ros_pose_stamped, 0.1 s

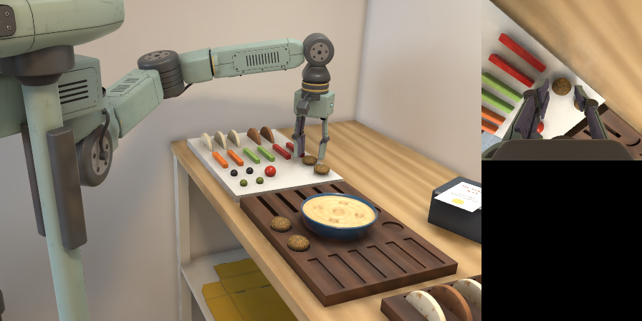R 797 -152 58, 0 0 -100, 15 -99 0, 46. Base. Camera -270 -729 517, 74 55 -38, 60 -80 2
pose: {position: {x: 0.7973, y: -0.1522, z: 0.0575}, orientation: {x: 0.997, y: 0.075, z: -0.001, w: 0.001}}
gripper: {position: 0.0459}
base: {forward: 0.0000, left: 0.0000, turn_left: 0.000}

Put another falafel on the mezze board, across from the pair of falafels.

pose: {position: {x: 0.7973, y: -0.1522, z: 0.0455}, orientation: {x: 0.997, y: 0.076, z: -0.001, w: 0.000}}
base: {forward: -0.0002, left: 0.0000, turn_left: 0.000}
